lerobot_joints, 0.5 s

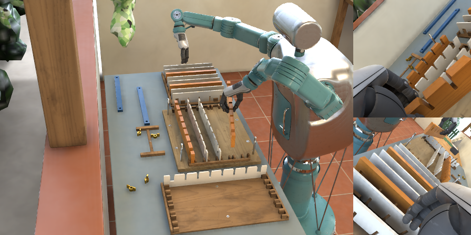R joints 97 66 -75 42 116 -108 -108, 481 -542 894, 0 0 -100, 0 100 0, 19, tips 15 30 124, 23 63 125, 6 64 126. L joints 149 25 -111 140 77 -65 108, 397 47 962, -1 -3 -100, -98 21 0, 8, tips 15 -36 124, 24 -59 125, 6 -60 125. Torso joints 187. Base. Camera 885 1473 1933, -15 -81 -56, -99 17 2
{"right_j1.pos": 97.4, "right_j2.pos": 65.9, "right_j3.pos": -75.0, "right_j4.pos": 42.1, "right_j5.pos": 116.4, "right_j6.pos": -107.6, "right_j7.pos": -107.7, "right_grip.pos": 20, "right_thumb_x.pos": 14.9, "right_thumb_y.pos": 29.7, "right_thumb_z.pos": 124.4, "right_index_x.pos": 23.4, "right_index_y.pos": 63.3, "right_index_z.pos": 125.0, "right_middle_x.pos": 6.1, "right_middle_y.pos": 64.3, "right_middle_z.pos": 125.6, "left_j1.pos": 148.6, "left_j2.pos": 24.6, "left_j3.pos": -111.3, "left_j4.pos": 139.6, "left_j5.pos": 77.3, "left_j6.pos": -64.7, "left_j7.pos": 107.6, "left_grip.pos": 9, "left_thumb_x.pos": 15.0, "left_thumb_y.pos": -36.1, "left_thumb_z.pos": 124.1, "left_index_x.pos": 23.9, "left_index_y.pos": -59.4, "left_index_z.pos": 125.2, "left_middle_x.pos": 6.4, "left_middle_y.pos": -59.6, "left_middle_z.pos": 125.3, "t1.pos": 187.2, "forward.pos": 0.0, "left.pos": 0.0, "turn_left.pos": 0.0}

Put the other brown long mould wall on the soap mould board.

{"right_j1.pos": 97.3, "right_j2.pos": 66.0, "right_j3.pos": -74.9, "right_j4.pos": 42.2, "right_j5.pos": 116.5, "right_j6.pos": -107.6, "right_j7.pos": -107.6, "right_grip.pos": 20, "right_thumb_x.pos": 14.8, "right_thumb_y.pos": 29.5, "right_thumb_z.pos": 124.4, "right_index_x.pos": 23.4, "right_index_y.pos": 63.5, "right_index_z.pos": 125.1, "right_middle_x.pos": 6.1, "right_middle_y.pos": 63.9, "right_middle_z.pos": 124.8, "left_j1.pos": 141.7, "left_j2.pos": 5.9, "left_j3.pos": -108.7, "left_j4.pos": 138.1, "left_j5.pos": 75.0, "left_j6.pos": -75.9, "left_j7.pos": 135.1, "left_grip.pos": 0, "left_thumb_x.pos": 17.1, "left_thumb_y.pos": -56.7, "left_thumb_z.pos": 115.8, "left_index_x.pos": 21.9, "left_index_y.pos": -48.5, "left_index_z.pos": 121.4, "left_middle_x.pos": 5.7, "left_middle_y.pos": -48.6, "left_middle_z.pos": 120.4, "t1.pos": 187.3, "forward.pos": -0.1, "left.pos": -0.1, "turn_left.pos": 0.0}
